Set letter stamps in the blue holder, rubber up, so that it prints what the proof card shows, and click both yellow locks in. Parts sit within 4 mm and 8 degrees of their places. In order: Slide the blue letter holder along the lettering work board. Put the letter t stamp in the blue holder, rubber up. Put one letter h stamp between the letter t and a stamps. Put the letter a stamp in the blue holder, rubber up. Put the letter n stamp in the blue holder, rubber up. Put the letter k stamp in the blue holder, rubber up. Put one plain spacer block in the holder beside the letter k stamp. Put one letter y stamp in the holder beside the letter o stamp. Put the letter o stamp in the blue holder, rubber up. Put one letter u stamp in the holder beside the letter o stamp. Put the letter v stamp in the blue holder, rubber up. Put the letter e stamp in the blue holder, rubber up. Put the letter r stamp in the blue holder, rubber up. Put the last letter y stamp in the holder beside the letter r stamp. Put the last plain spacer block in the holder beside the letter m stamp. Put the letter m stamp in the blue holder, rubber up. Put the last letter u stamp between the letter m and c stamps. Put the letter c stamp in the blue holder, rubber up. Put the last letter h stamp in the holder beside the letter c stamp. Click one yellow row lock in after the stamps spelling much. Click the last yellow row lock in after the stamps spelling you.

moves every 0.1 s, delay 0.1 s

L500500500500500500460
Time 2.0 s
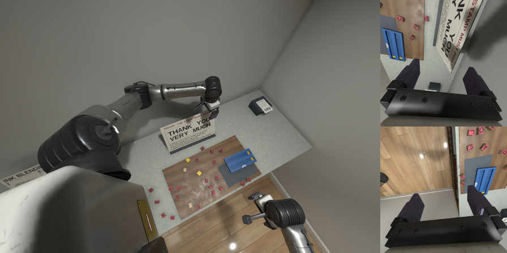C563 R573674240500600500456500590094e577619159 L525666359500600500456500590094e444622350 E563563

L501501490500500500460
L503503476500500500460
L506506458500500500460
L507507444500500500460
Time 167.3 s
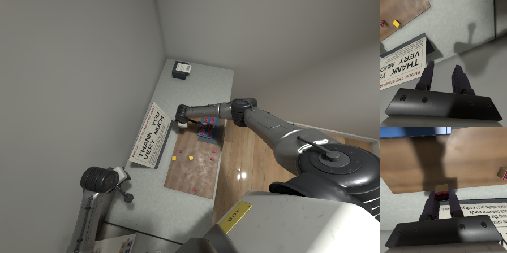C569 R504721345500600500478500403023e569632320 L433670265500600500418500442040e416639186 E460569

B536458423
B541459420
B544461419
B545464421
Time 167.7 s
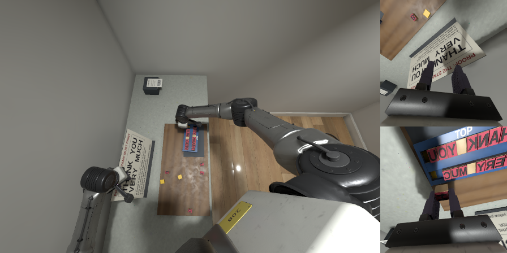C569 R498718348500600500479500402023e567629326 L429668266500600500419500441040e413637194 E460569

B545468423
B544472428
B541477434
B537482442
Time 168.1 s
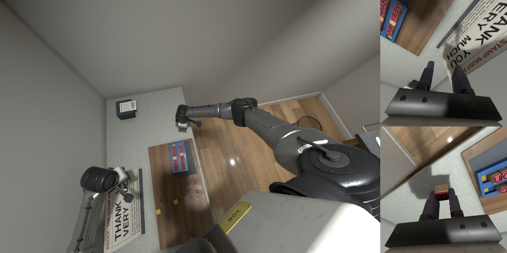C569 R499720349500600500478500402023e564631324 L428670268500600500419500442040e412639189 E460569

B531487451
B525491461
B518494472
B510497484
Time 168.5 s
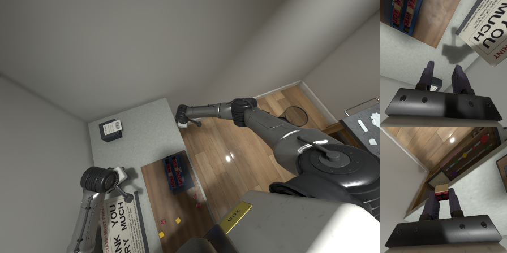C568 R491720341500600500483500401023e558632319 L424670256500600500422500438040e412639178 E460569

hold
hold
hold
hold
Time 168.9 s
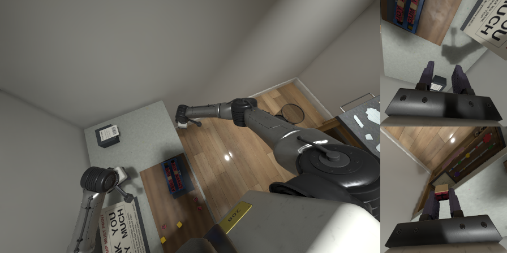C568 R491720337500600500486500401023e558631318 L427670251500600500423500436040e416638172 E460569

hold
hold
R493500486501507499500
R486500471501515498500
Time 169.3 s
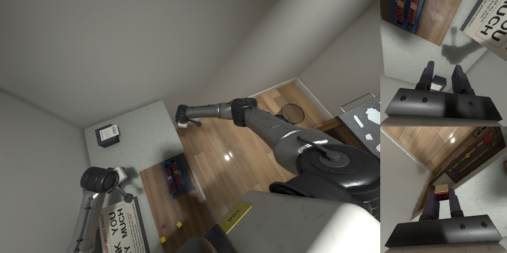C568 R491720338500600500485500401023e558632317 L427669252500600500423500436040e416638172 E460569

R478500454502522497500
R474500447502526496500
R471500442503529496500
R471500441504530497500
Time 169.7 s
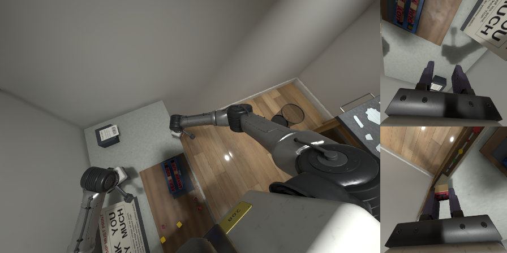C568 R480720315506600502448505415023e551638309 L427669252500600500423500436040e416638172 E460569

R471500441504530497500e473516469
R472500442504529497500e470514467
R472502444505528497500e469512463
R474505446505527498500
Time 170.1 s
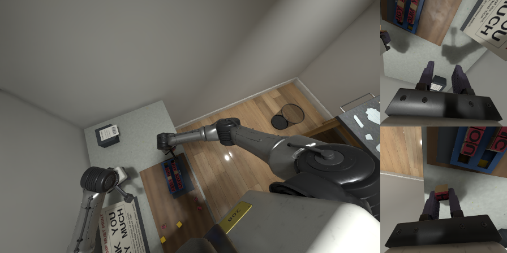C568 R464720294511599505421511439023e534644296 L422669253500600500424500435040e412638173 E460569

R480511458504521499500
R487515472503514499500
R494512487501507499500
R498504496500503500500
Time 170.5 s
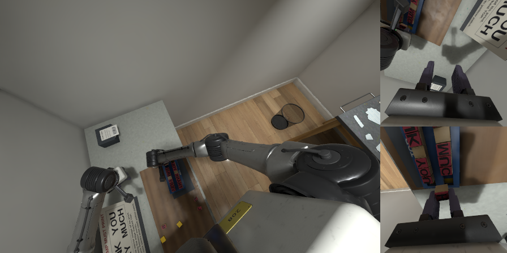C568 R462725277515599506408516464023e529647282 L427669252500600500423500436040e416638172 E460569

R500500501
hold
R500501499
R500505499
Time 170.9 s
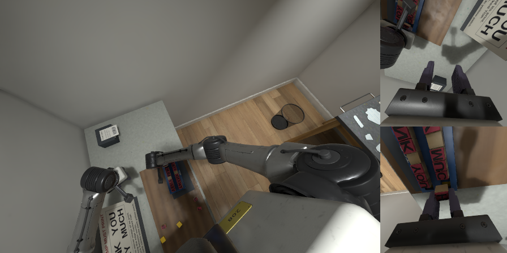C568 R462725277514599506408516465023e529647282 L427669252500600500423500436040e416638172 E460569

R501510499501499500500
R500512499
R501511499
R500508500
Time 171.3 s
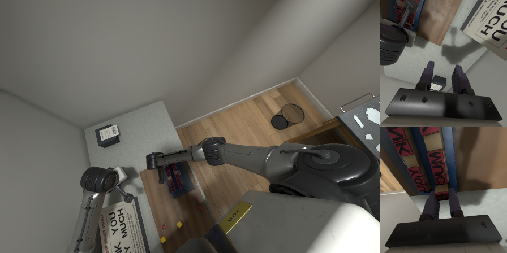C568 R462730277514599507408516465023e528647280 L427669252500600500423500436040e416638172 E460569

R500505500
R499503499
R499502499500501501500
R499503499499501504500
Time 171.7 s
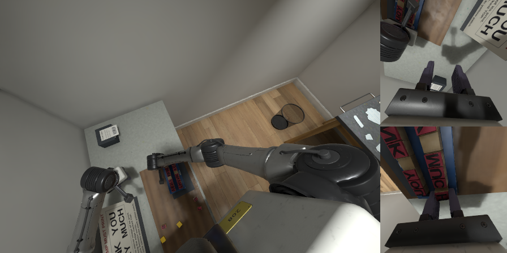C568 R462732276514599507408515465023e527647278 L427669252500600500423500436040e416638172 E460569

R501504500497500507500
R502505499496500510500
R502504498496500510500
R501503498498500507500
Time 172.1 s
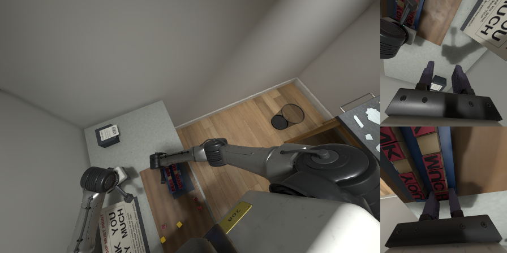C568 R462733276503600503406504465023e534649280 L426669252500600500423500436040e416638172 E460569

hold
R500500500
hold
R500500500500500500517 L502501499
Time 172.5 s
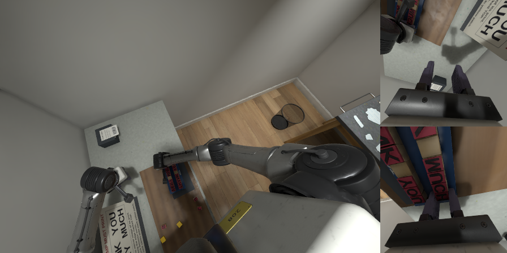C568 R462734276499600502406500465023e535650281 L427669252500600500423500436040e416638172 E460569

L509508491
R500498499 L519518481500499500500
R501489499 L530527471500498500500
R502478500e510498513 L536533465500497500500
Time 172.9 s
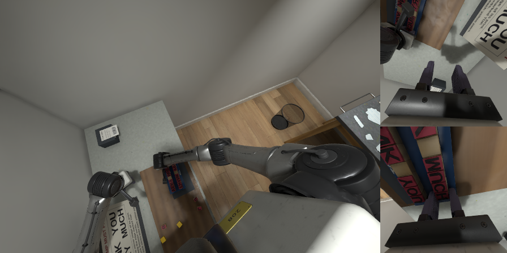C568 R462730276499600502406500465039e536650281 L436678243500600500425500434040e420641165 E460569

R506468505 L539536462
R513464511499500499500 L540536461500498500500
R524470521 L540536461500498500500
R533480528 L540536461500497500500
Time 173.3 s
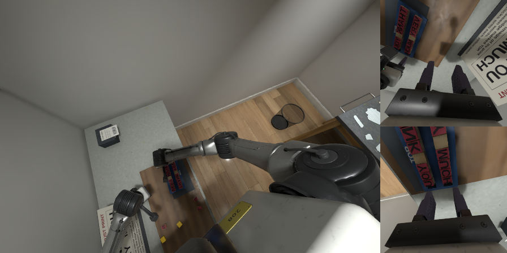C568 R467718280499600501406500465040e545649290 L451692229500600500426500432040e430644150 E460569

R531488526499500500500 L540536462500497500500
R523492519 L540536462
R511496510 L539535461500498500500e523499474
R504499504500500499500 L538536462500497500500e523499477
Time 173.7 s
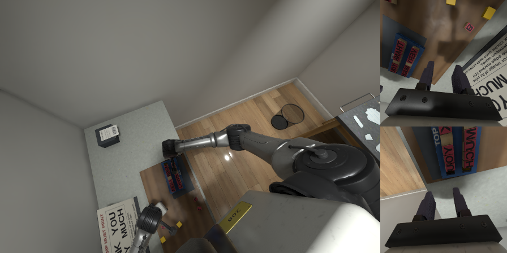C568 R478714289499600500406500465040e556647297 L470709210500600500429500429040e440644137 E460569

L536537464
L532538469500498499500
L523536478
L513530487500499500500
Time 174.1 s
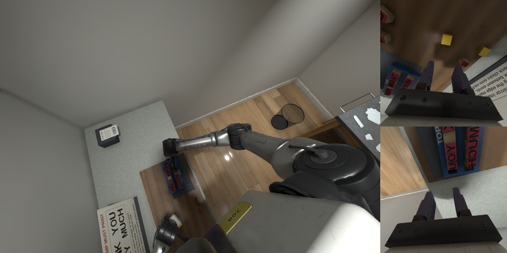C568 R478714288500600500406500465040e556647297 L481724199500600500431500427040e450644131 E460569

L505517495
L502506498
hold
hold
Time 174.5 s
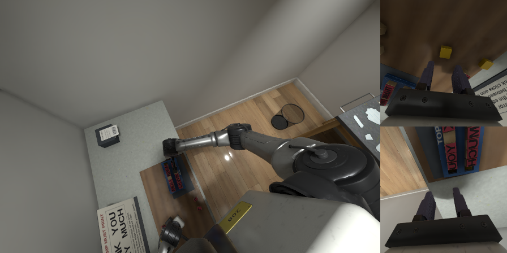C568 R477714289500600500406500465040e556647297 L482727198500600500431500427040e452645131 E460569

L500510501500501500500
L500521501
L500526501500501500500
L500523500
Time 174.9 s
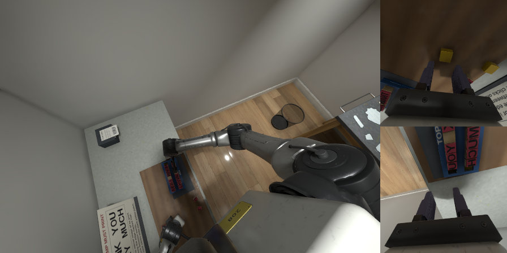C568 R478714288500600500406500465040e556647297 L482736198500600500430500428040e454647133 E460569

L500514499
hold
L500500500
hold
L500500500500500500460
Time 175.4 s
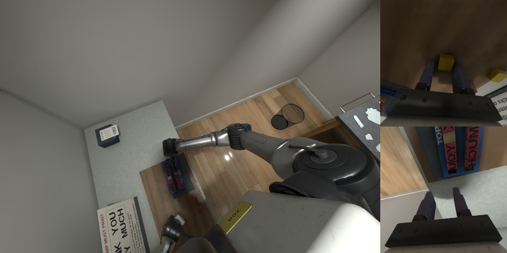C568 R478714288500600500406500465040e556647297 L482738198500600500430500428040e455648135 E460569

L500500500
hold
hold
hold
hold
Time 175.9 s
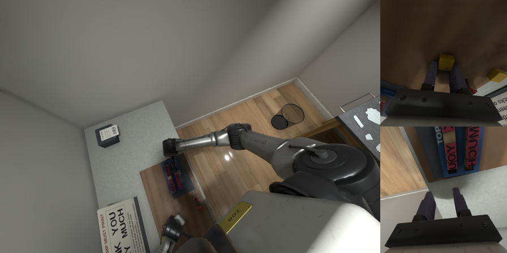C568 R477714288500600500406500465040e556647297 L482738198500600500430500428023e455648135 E460569

hold
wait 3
L500486500e493496496
L500470501500499499500e489493491
Re499498504 L496459507501496497500e486491490
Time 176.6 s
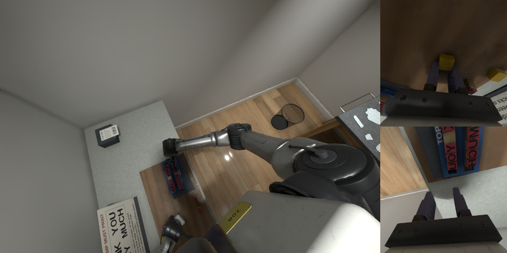C568 R478714289500600500406500465040e556647297 L482732198500600500431500428023e452646133 E460569

L493457516501492493500
L486466532502484485500
R499499499500498501500 L479477547502476477500
R495493492499489505500 L474484556500473473500
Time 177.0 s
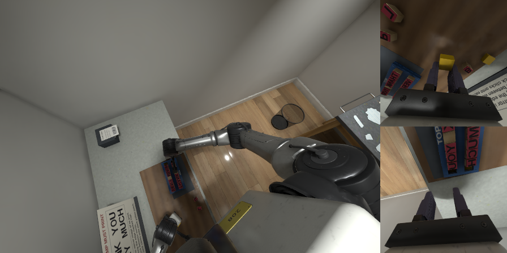C568 R478714288500600500407500464040e556647298 L478719207515599504445512417023e446645134 E460569

R491486484499478509500 L475486559498473471500
R487480474500465515500 L476486558495473470500
R483475467502456519500 L475486557493474470500
R481471464505453522500 L475486557491476470500
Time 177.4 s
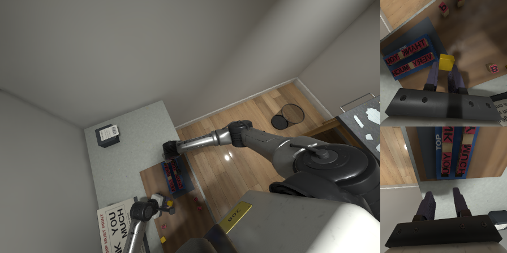C568 R472706278481598496435484426040e558645301 L466712235556582514495520402023e443650150 E460569

R480470463508453523500e497489516 L476485555489478470500
R481470463511453523500 L480487546489483475500
R482472465514456523500 L485490534492489481500
R485477470513465520500 L492495517495494490500
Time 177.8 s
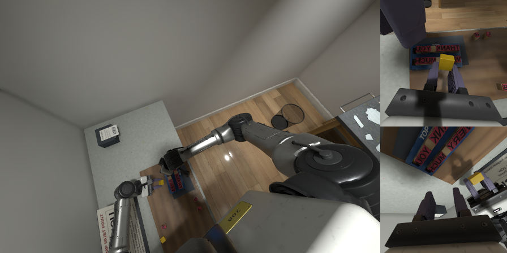C568 R465695265457590489494485401040e556640307 L458707253576562520522504403023e442653170 E460569

R490483478510476515500 L498498505
R494490488506487509500 L500500499500500500500
hold
hold
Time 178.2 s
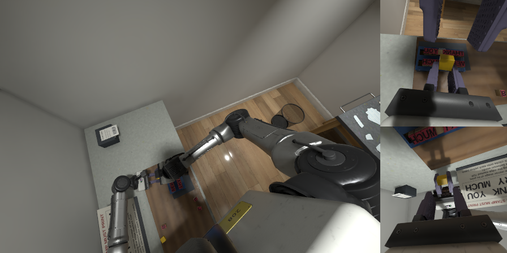C568 R461689257444582485526500403040e554639308 L457706256579557521526500403023e442653172 E460569

hold
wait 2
L500501500
hold
hold
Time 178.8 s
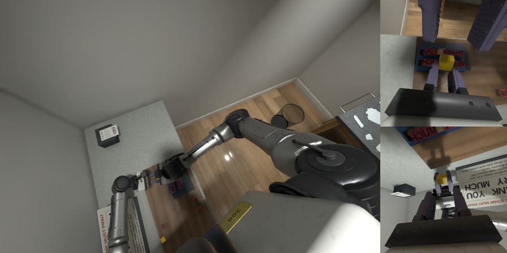C568 R457689257444582485526500403040e549639309 L452706256579558521526500403023e437653172 E460569

hold
R493509498500500499500
R486518496500500498500
R483522495
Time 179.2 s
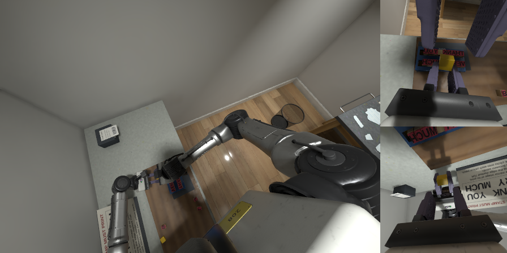C568 R457694256446583485526500403040e551640306 L457706255579558521525500403023e442653172 E460569

R486520496 L500500499
R493512498e491501495
R497504499
R500500501
